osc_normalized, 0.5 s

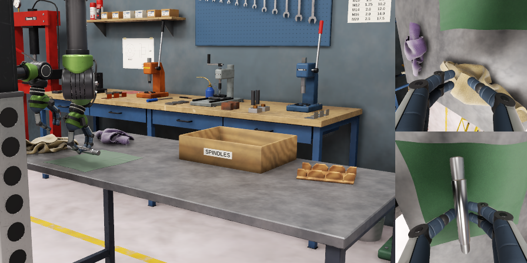R 264 5 57, 21 0 -98, 98 -2 21, 17, tips 0 -16 144, 12 18 146, -12 18 146. L 303 242 123, 48 -1 -87, -87 0 -48, 23, tips 0 20 146, 12 -19 147, -12 -20 146. Base. Camera -970 -1495 458, 78 60 -17, 61 -80 0

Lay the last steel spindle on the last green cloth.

[0.005, -0.002, -0.001, 0.000, 0.000, 0.000, 0.96, 0.000, 0.000, 0.000, 0.000, 0.000, 0.000, 0.000, 0.000, 0.000, 0.005, -0.003, -0.001, 0.003, 0.002, 0.000, 0.63, 0.000, 0.000, 0.000, 0.000, 0.000, 0.000, 0.000, 0.000, 0.000, 0.004, -0.007, 0.000]
